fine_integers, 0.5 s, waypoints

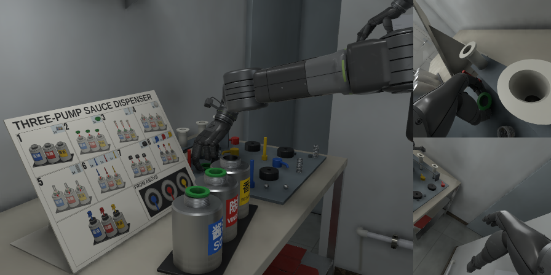R 631 -317 369, 0 0 -100, 83 56 0, 96, tips 15 -12 123, 21 106 124, 4 106 125, -13 107 122, -28 104 102. L 538 391 25, 0 0 -100, 35 -94 0, 38, tips 15 -19 124, 24 -72 125, 6 -72 125, -10 -40 60, -21 -40 54. Base. Camera -482 796 421, 89 -36 -27, -37 -93 0
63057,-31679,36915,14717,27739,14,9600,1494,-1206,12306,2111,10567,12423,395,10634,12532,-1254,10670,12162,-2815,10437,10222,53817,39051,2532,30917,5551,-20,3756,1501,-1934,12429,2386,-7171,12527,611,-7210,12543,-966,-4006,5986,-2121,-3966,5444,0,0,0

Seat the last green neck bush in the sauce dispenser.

63082,-31682,36901,14777,27736,87,9600,1492,-1200,12307,2112,10562,12425,393,10631,12533,-1256,10666,12164,-2816,10434,10224,53781,39047,4607,30986,5537,98,2282,1566,-2755,12272,2316,-6674,12442,614,-6815,12452,-1061,-4173,5761,-2130,-4103,5240,1,-3,2
